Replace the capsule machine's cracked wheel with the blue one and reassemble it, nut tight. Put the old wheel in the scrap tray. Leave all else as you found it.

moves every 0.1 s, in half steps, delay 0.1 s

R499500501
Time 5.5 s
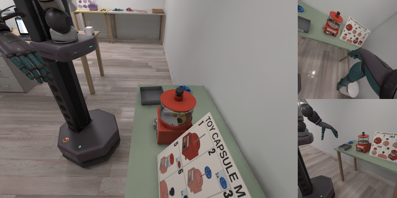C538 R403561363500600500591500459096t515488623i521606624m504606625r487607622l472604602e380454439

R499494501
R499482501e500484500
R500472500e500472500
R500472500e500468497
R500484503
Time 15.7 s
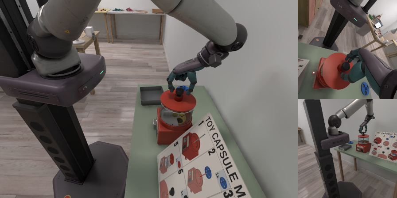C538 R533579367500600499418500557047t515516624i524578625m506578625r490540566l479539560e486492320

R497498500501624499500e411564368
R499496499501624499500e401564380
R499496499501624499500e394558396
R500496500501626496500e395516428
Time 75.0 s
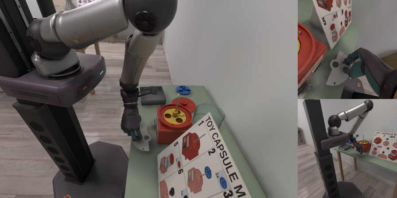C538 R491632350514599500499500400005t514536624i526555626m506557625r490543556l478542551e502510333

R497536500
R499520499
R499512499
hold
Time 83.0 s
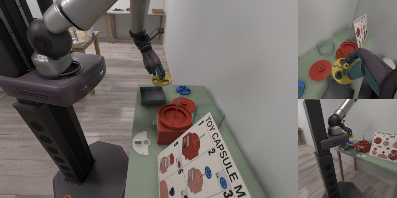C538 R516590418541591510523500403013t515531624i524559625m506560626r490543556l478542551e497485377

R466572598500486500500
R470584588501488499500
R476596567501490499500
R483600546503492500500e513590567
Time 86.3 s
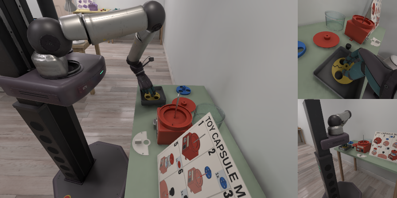C538 R509633438535593512533500405020t515527625i524562626m506563626r490543556l478542551e503521404

Rt500495500i500509500m500507500r500499504l500499504
Rr500497504l501499503
R499488499t500502500r500497504l500501504
R499470499i500499500r500499504l501499505
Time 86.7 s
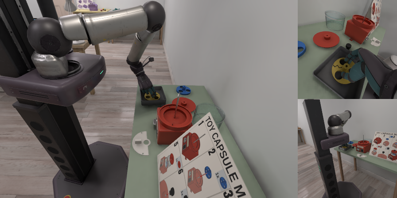C538 R509633438535593512533500405037t515520624i524572625m506572625r490541561l478540555e503521404

R501454501r500500504
R509452502r500500502
R529460510501500499500r500500502
R558470519503500497500
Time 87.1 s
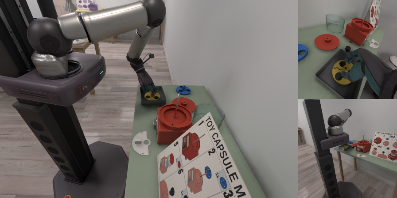C538 R510626438535593512533500405035t515522624i524572625m506572626r490540565l479539559e503515402

R585482530501500496500
R606490537502500494500
R613496541502500494500
R616496541502500494500
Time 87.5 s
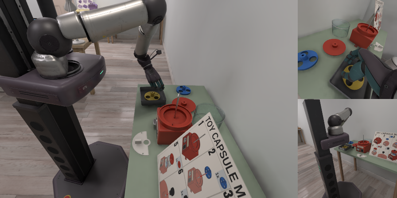C538 R526623444537592513532500405035t515522624i524571625m506572626r490540566l479539560e503516401

R616496541502500494500
R619496541502500494500
R614498540502500494500
R607498536502500494500
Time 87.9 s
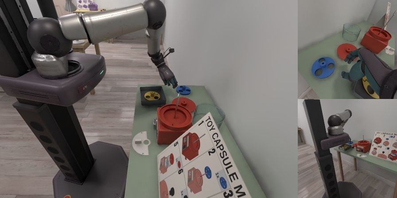C538 R548623452540591514532500405035t515522624i524571625m506572626r490540566l479539560e503522404

R587498532502500494500
R564498522502500494500
R538496515
R517496505
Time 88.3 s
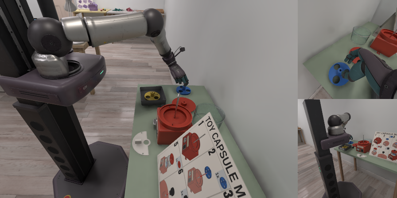C538 R563623457542590514532500405035t515522624i524571625m506572626r490540566l479539560e502529408

R504498501
hold
hold
hold
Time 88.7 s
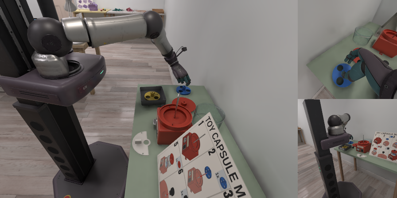C538 R565623458543589515532500405035t515522624i524571625m506572626r490540566l479539560e502529408

R495510506
R492524512
R492538512
R495544506
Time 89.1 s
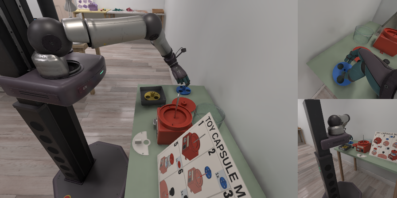C538 R564627459543589515532500405035t515522624i524571625m506572626r490540566l479539560e501533410

R499544499
R499538499
R499522499
hold
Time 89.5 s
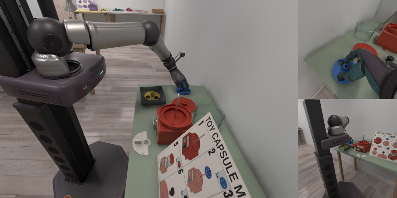C538 R564634460543589515532500405035t515522624i524571625m506572626r490540566l479539560e499539412

hold
R499498499t500505500i500495500m500495500
hold
Rt500505500i500495500m500494500
Rt500505500i500495500m500494500
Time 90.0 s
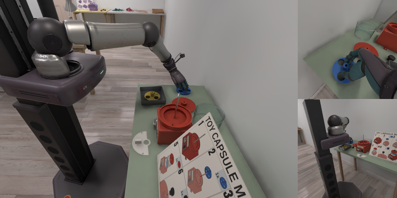C538 R564634460543589515532500405027t515526624i524567625m506568626r490540566l479539560e499539412

Rt500504500i500495500m500494500
Rt500504500i500495500m500494500
Rt500504500i500494500m500494500
Rt500499500i500494500m500499500
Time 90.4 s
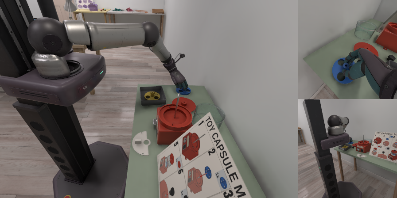C538 R564634460543589515532500405017t515529625i524562626m506562626r490540566l479539560e499539412

Rt500502500i500498500m500498499
Rt501509498i499498499m500496498r500500499l500500499
Rt501516496i499496498m500493497r500500497l500500497
Ri499495498l501500497
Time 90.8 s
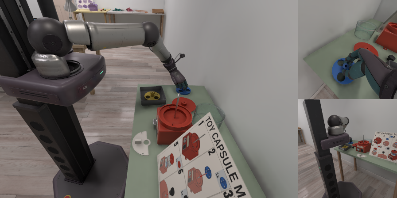C538 R564634460543589515532500405015t515530625i524560626m506561626r490540565l479539559e499539412

Ri499493498m500492497r500500497
Rr500500497l501501497
Ri499494498m499492497
Rr500500497
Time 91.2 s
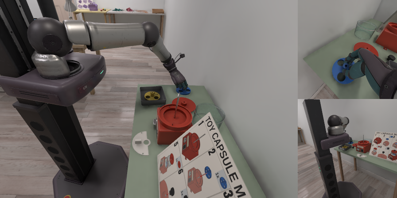C538 R564634460543589515532500405014t515530625i524559626m506560626r490540561l479540555e499539412

Rt501514496r500501497l500500498
hold
R497494497r500501497l500501498
R497478497
R497456495
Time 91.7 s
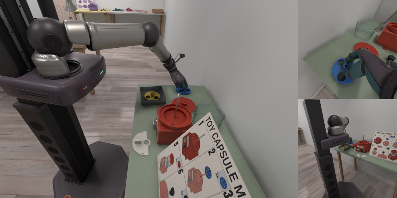C538 R564634460543589515532500405014t515530625i524559625m506560626r490541558l479540552e500538412

R493426486r500501499l500501499
R488408474500502500500
R481402449500506500500t501515496l500501499
R471410427500508500500t501516495i499493498m500491497r499501499
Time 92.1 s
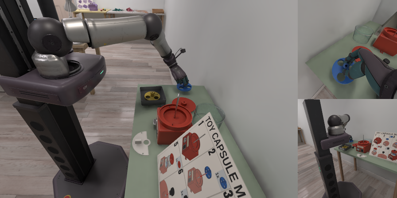C538 R563621457543589515531500405014t515531625i524559625m506560626r490542557l478542551e503525406

R466420409500510500500t501518494i498492497m500490496
R464430399500510500500t502519494
R462434395500512500500
R461436393499512501500r500501500e498424418
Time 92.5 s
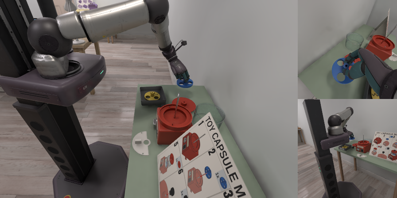C538 R557606438544589512525501403014t515531625i523559625m507560626r490542556l478542551e505508391

R460436395499512501500e492428418
R460436395500512500500
R461436396500512500500
R461436396500512500500
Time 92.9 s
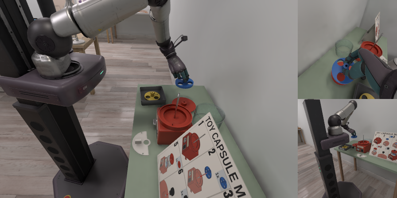C538 R550596422545589509519501402014t515531625i523559625m507560626r490543556l478542551e502494376

R462438395499512501500
R462438395499512501500
R462436395500512500500
R461436396500512500500
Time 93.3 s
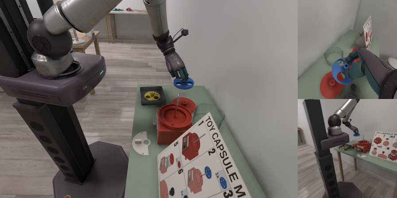C538 R544585403545589506512500401014t515531625i523559625m507560626r490543556l478542551e494480363

R461436396500512500500e432434432
R461436396499512501500e425436437
R463440397499512501500e419440441
R464446402500512500500
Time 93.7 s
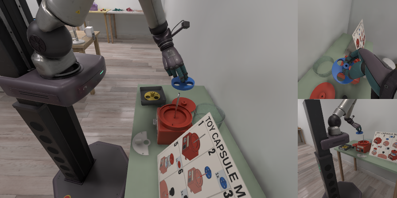C538 R537573384545589502505500400014t515531625i523559625m507560626r490543556l478542551e480468351

R468466416500510500500
R475486432499508499500
R483510459
R491524476
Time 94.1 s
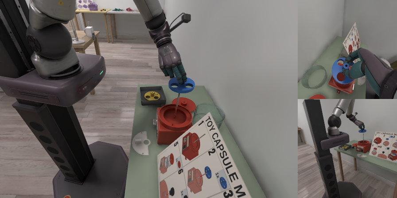C538 R532568369546589500499500400014t515531625i523559625m507560626r490543556l478542551e471462346

R495522490t501513496i499495498m499491496
hold
hold
hold
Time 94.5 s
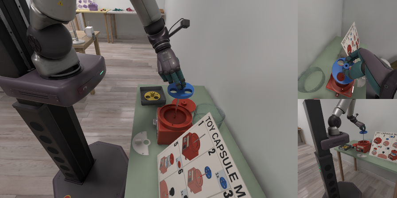C538 R532571368546589499499500400014t515531625i523560625m506560626r490543556l478542551e472464345

hold
hold
R499498499500500503500
hold
R499498499500500503500
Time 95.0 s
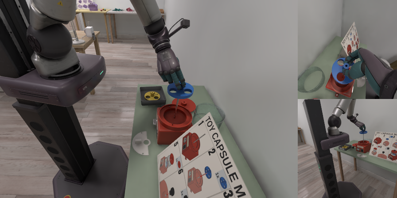C538 R532571368545590499499500400014t515531625i523560625m506560626r490543556l478542551e473464345

R499498499500500503500
R499498499499500504500
R499498499499500504500
R499500499499500504500
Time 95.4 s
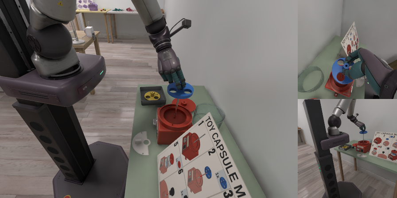C538 R532571368542591499499499400014t515531625i523560625m506560626r490543556l478542551e473464345

R500500497499500504500
hold
R499498499499500504500
R497498497
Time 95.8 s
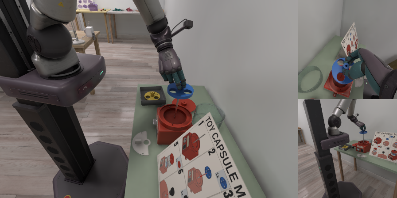C538 R532571367540592498499498400014t515531625i523560625m506560626r490543556l478542551e473464345

R499498499500500503500
R499502499500500503500t500513496i500495499
R499506499
R497510497
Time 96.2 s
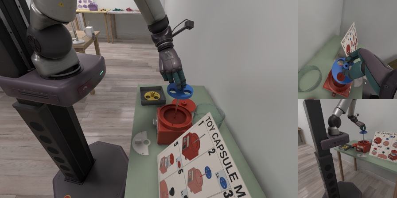C538 R532572367538592498499498400014t515531624i524560625m506560626r490543556l478542551e474465345

R499510499
R497510500
R497510500
R497512497
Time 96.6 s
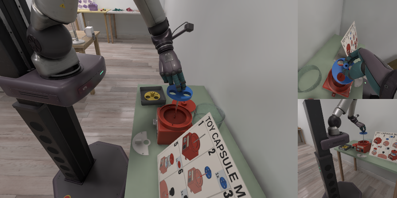C538 R532574367538592498499498400014t515531624i524559626m506560626r490543556l478542551e476466345

R497512497
R499510499
R497510500
R497510500
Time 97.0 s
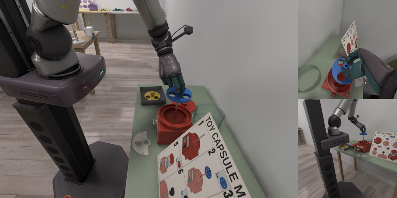C538 R532576367538592498498498400014t515531624i524559626m506560626r490543556l478542551e477467345

R499512499
R499510499
R499510499
hold
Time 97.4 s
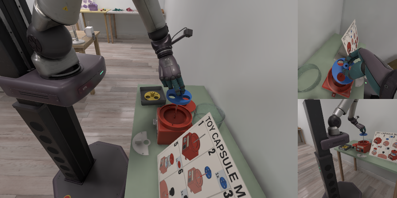C538 R532579367538592498499498400014t515531624i524559626m506560626r490543556l478542551e479469345

hold
hold
R496518499
R496536499
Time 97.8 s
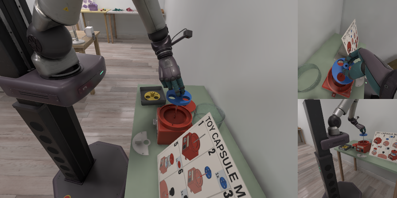C538 R532580367538592498498498400014t515531624i524559626m506560626r490543556l478542551e480469345

R499556499
R499564499
R499568499e551552500
R499568499
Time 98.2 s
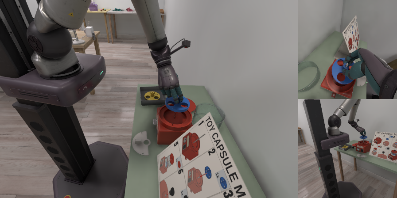C538 R532591367538592498499498400014t515531624i524559625m506560626r490543556l478542551e488477346

R499566499
R497564497
R497552500
R497540500
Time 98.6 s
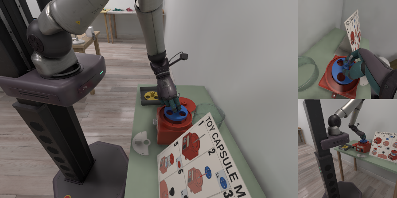C538 R532603367538592498499498400014t515530624i524559625m506560626r490543556l478542551e495486347

R499528499
R499524499
R499518499
R499512499
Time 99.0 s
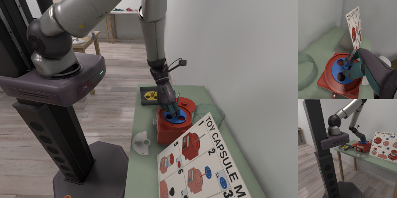C538 R532608367538592498498498400014t515530624i524559625m506560626r490543556l478542551e498490348

hold
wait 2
Rt501510497i499496499m500493497
Rt500503499i500499500m500498499
Rt500499500i500501500m500501500
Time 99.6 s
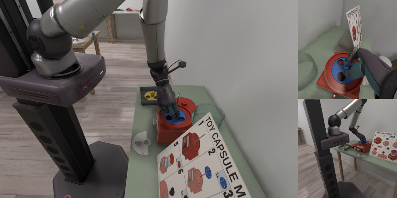C538 R532609367538592498499498400014t515530624i524559626m506560626r490543556l478542551e499491348

Rt500497500i500503500m500503500
Rt500495500i500505500m500505500
Rt501489500i500513500m500513499r500498503l501498502
Rt501493500i500511500m500510499r500499503l500499503
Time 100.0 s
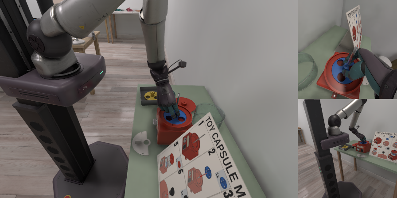C538 R532608367538592498499498400022t514526624i524563626m506564626r490543556l478542551e499491348

R496500499t501497500r500498507l501498506
Ri499502500m500501500r500500504l500499503
Rt500501500r500500504
R496496499m500499500r500500502l501499503
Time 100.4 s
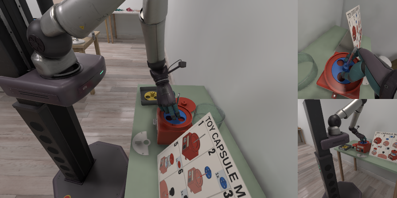C538 R532609367538592498499498400037t515521624i524573626m506573625r490541562l478540556e499491348

R487486499r500500502l501499503
R474472499r500500502
R457456497
R443448495t500505500i500494500m500495500r500499502l500500501
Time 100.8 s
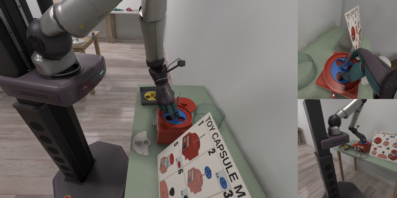C538 R529606367538592498499498400036t515521624i523573626m506572625r490541565l479539559e496487348

R434458490502500504500r500499501e464458484
R428480482501498508500t500505500m500495500
R422512471501494514500t500503499i500498499m500499499
R420538461501492517500t500509498i500495499m500496499r500500498l500501498
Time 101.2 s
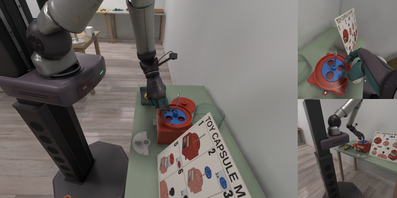C538 R518600365535593498499499400026t515526624i523567626m506567625r490540566l479539560e491481345

R419556455500492518500t500502500i500498500m500499500r500500499l500501500
R421564454500492521500t500507498i500496499m500496499r500500498l500501499
R421568454500492521500t500496501i500502500m500501501r500500501l501500501
R425570455501492520500e527562470
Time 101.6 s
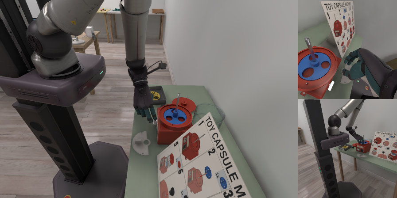C538 R503610358524597500505499400016t515532623i523563625m506564624r490540565l478540559e494487341

R437572463500494516500e532572473
R453570472501496511500
R469560483
R484544491500498503500
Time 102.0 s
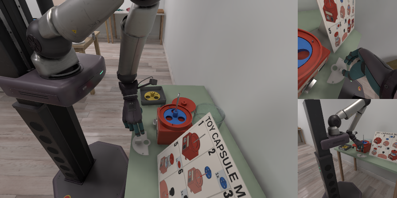C538 R492623351515599501509500400023t515528624i523566625m506566625r490540566l479539559e499500336

R493524496
hold
hold
hold
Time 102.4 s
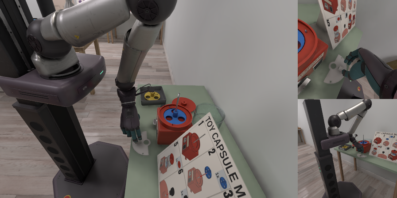C538 R491627351514599501509500400023t515528624i523566625m506566625r490540566l479539559e501503337

R499512501
R500528500
R500540500
R500542500
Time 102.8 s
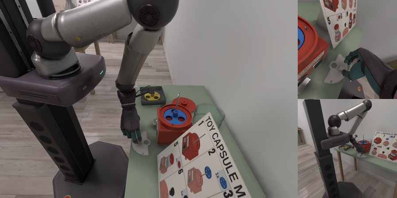C538 R491631351514599501509500400023t515528624i523566625m506566625r490540566l479539559e503508337

R499538499
R499532499
R497520500
hold
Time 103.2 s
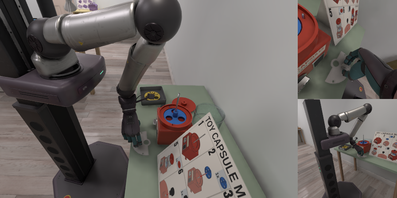C538 R491638351514599501509500400023t515528624i523566625m506566625r490540566l479539559e505514338

hold
Rt500505500i500497500m500495500
hold
Ri500496500m500495500
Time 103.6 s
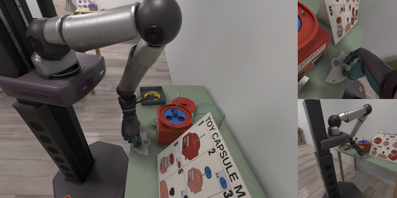C538 R491638351514599501509500400017t515531624i523564625m506563626r490540566l479539559e505514338

Rt500504500i500496500m500494499
Rt500503500m500495500
R499500499t500504500i500496500m500495500
Rt500499500i500496500m500500501
